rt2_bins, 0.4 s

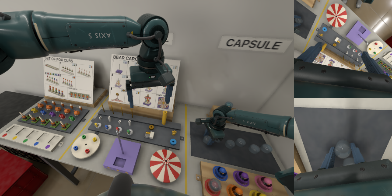R 422 -414 16, -1 0 -100, 99 -15 -1, 42. L 409 -76 361, 0 0 -100, 0 100 0, 110. Base. Head -10 40. Camera 113 -14 629, 75 -13 -64, -17 -98 0

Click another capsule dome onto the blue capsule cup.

0 123 129 135 128 128 128 179 128 128 128 128 128 128 0 128 128 128 128 128
